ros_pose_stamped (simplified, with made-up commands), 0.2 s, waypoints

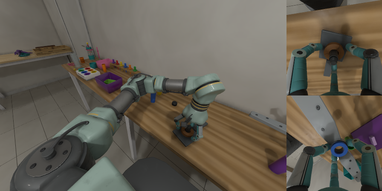R 520 -301 1023, 0 0 -100, 28 -96 0, 35, tips 0 -17 146, 36 21 147, -15 9 146. L 443 71 902, 0 0 -100, -36 93 0, 69, tips 0 43 147, 37 -21 146, -37 -21 146. Base. Camera 93 55 1313, 61 51 -60, 64 -77 0
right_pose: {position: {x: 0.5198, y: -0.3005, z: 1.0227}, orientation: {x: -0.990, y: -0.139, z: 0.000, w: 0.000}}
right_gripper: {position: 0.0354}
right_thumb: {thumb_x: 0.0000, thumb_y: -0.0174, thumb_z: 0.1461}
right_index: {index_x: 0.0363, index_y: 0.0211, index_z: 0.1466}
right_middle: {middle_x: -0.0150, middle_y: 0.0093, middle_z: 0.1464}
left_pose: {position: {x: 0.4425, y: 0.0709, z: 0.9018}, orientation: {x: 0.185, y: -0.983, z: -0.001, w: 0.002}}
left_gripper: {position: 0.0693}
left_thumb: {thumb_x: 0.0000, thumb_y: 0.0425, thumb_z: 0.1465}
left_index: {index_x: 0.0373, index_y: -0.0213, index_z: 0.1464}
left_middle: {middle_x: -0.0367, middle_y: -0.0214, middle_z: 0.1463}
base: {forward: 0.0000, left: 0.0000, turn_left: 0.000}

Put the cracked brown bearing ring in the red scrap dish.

right_pose: {position: {x: 0.5199, y: -0.3006, z: 1.0231}, orientation: {x: -0.990, y: -0.139, z: 0.000, w: 0.000}}
right_gripper: {position: 0.0204}
right_thumb: {thumb_x: 0.0020, thumb_y: 0.0026, thumb_z: 0.1356}
right_index: {index_x: 0.0039, index_y: 0.0034, index_z: 0.1326}
right_middle: {middle_x: 0.0120, middle_y: -0.0037, middle_z: 0.1284}
left_pose: {position: {x: 0.4425, y: 0.0712, z: 0.8955}, orientation: {x: 0.185, y: -0.983, z: -0.001, w: 0.001}}
left_gripper: {position: 0.0697}
left_thumb: {thumb_x: 0.0000, thumb_y: 0.0427, thumb_z: 0.1462}
left_index: {index_x: 0.0379, index_y: -0.0218, index_z: 0.1463}
left_middle: {middle_x: -0.0367, middle_y: -0.0212, middle_z: 0.1462}
base: {forward: -0.0001, left: -0.0001, turn_left: 0.000}
